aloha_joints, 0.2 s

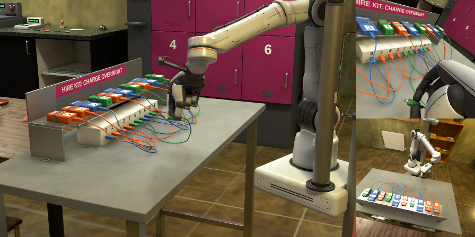R joints -70 0 110 -66 88 95, 359 397 945, 10 16 -98, 82 -57 -1, 0, tips 23 52 154, 27 81 157, 9 64 89, -15 61 79, -31 59 72. Torso joints 360. Base. Camera -797 1453 1401, 70 -66 -28, -68 -73 0
[-1.219, 0.007, 1.916, -1.145, 1.543, 1.662, 0.00, 0.023, 0.052, 0.154, 0.027, 0.081, 0.157, 0.009, 0.064, 0.089, -0.015, 0.061, 0.079, -0.031, 0.059, 0.072, 0.360, 0.000, 0.000, 0.000]

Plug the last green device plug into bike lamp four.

[-1.119, 0.146, 1.704, -1.203, 1.758, 1.629, 0.00, 0.028, 0.076, 0.141, 0.031, 0.057, 0.142, 0.009, 0.064, 0.090, -0.015, 0.062, 0.079, -0.030, 0.059, 0.073, 0.360, 0.000, 0.000, 0.000]
